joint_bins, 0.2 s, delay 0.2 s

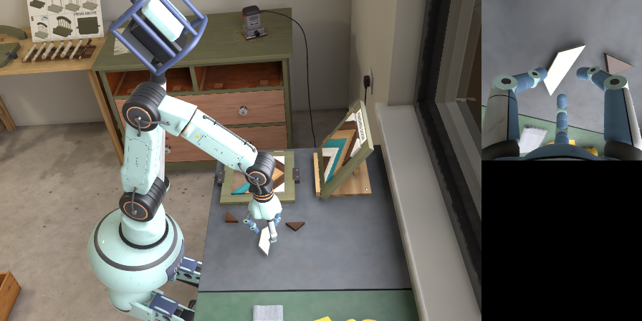R joints -3 -3 118 -1 52 -4, 385 17 47, -1 0 -100, 99 13 -1, 52, tips 0 -34 147, 29 17 147, -29 17 147. Torso joints 22. Base. Camera 767 -947 1226, -31 69 -65, 94 32 -11

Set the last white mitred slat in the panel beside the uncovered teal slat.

128 132 129 128 125 129 93 128 128 128 128 128 128 128 128 128 128 128 128 128
